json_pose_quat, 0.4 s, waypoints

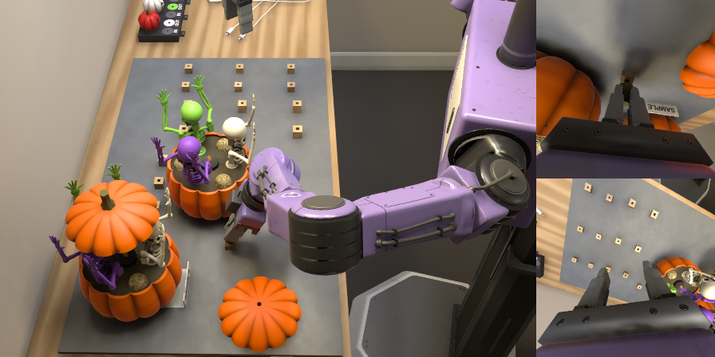R 601 -174 305, -4 -1 -100, -74 68 2, 56. L 508 209 61, 42 10 -90, -25 97 0, 13. Base. Camera 222 895 1100, 19 -62 -76, -96 -27 -2
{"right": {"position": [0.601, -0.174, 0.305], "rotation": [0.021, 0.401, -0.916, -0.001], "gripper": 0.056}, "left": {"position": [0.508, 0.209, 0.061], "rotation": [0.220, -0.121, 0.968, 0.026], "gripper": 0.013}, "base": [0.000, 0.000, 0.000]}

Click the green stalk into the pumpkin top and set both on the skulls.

{"right": {"rotation": [0.018, 0.402, -0.915, -0.001]}, "left": {"position": [0.497, 0.224, 0.091], "rotation": [0.221, -0.120, 0.967, 0.027], "gripper": 0.000}}
